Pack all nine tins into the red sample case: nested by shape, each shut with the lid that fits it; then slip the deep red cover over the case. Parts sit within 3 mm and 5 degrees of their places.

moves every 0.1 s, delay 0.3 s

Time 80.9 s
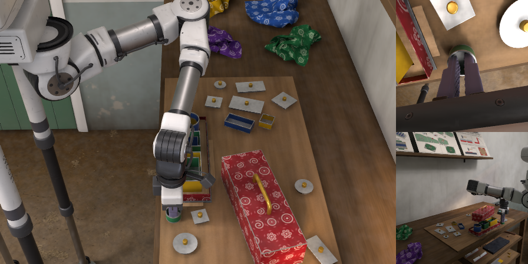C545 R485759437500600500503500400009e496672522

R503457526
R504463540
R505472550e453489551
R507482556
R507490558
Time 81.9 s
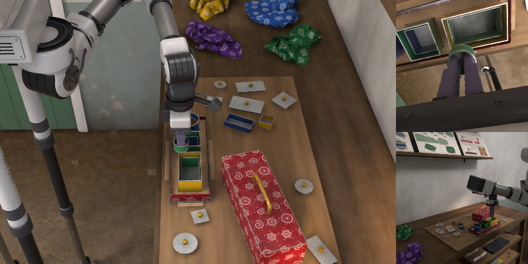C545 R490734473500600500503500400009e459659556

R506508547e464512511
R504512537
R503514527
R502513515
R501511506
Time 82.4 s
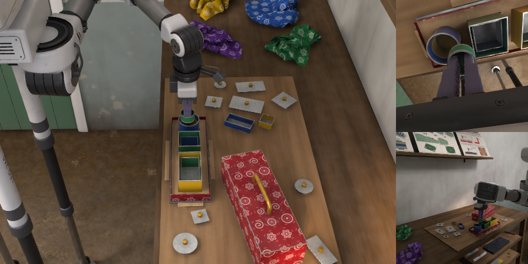C545 R494737505500600500503500400009e432664568

R500507501500500500500
hold
hold
hold
R500510500
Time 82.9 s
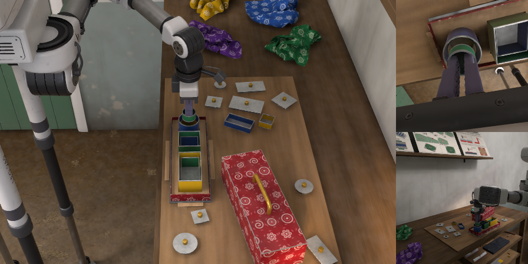C545 R494742511500600500503500400009e427668569

R500520500
R500524500
R500524500
R500520500
R500515500
R500509500
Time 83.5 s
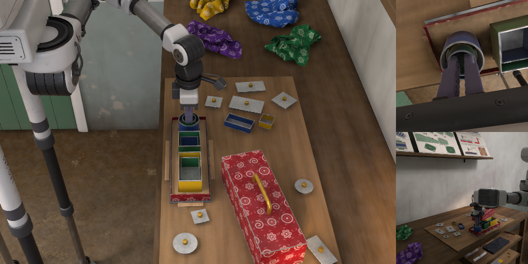C545 R494749511500600500503500400009e429672570

hold
R500501500
R500500500500500500495
hold
hold
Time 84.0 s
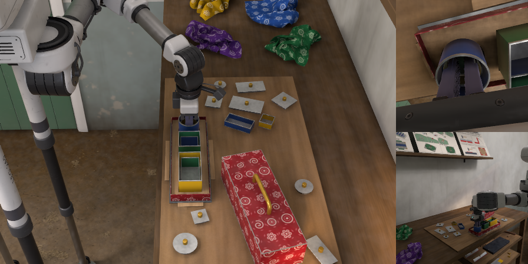C545 R495756511500600500503500400009e430675570

hold
hold
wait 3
R500487500
R500474500
R501465500
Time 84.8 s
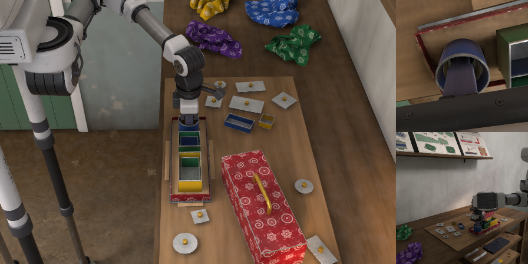C545 R495756511500600500503500400000e430675570

R504463501500502500500
R518472503500505500500
R534485507500507500508
R548495509500509500500
R555499511500511500500
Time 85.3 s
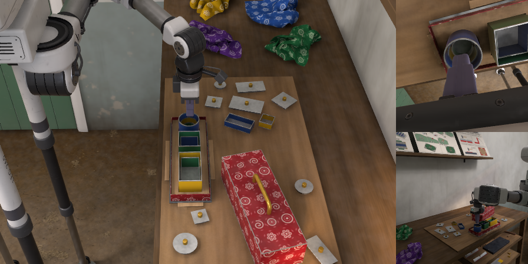C545 R496741511501600500500500400000e428668569

R557500511500511500500
R557501511500511500500
R557501511500512500500
R556501511501512499500
R550504510501510499500
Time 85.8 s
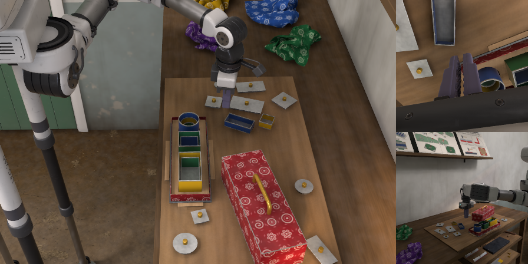C545 R520738516500600500484500401006e446668565

R541508508500508499500
R526517505500506499500
R512523503501504499500
R504521501
R501514501500501499500
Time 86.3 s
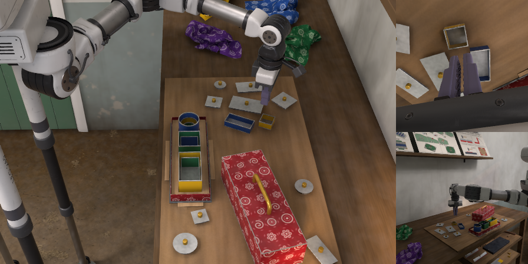C545 R549741521500600499464499407006e465673556

R500508500
hold
R500500500
hold
R500501500
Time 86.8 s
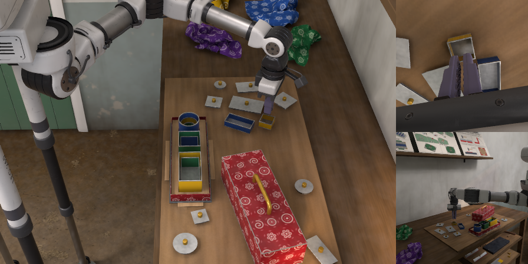C545 R551749521500600500461500408006e468678555

R500508500
R500515500e501510500
R500518500e503512499
R500518500e503512499
R500514500
R500509500500500500510
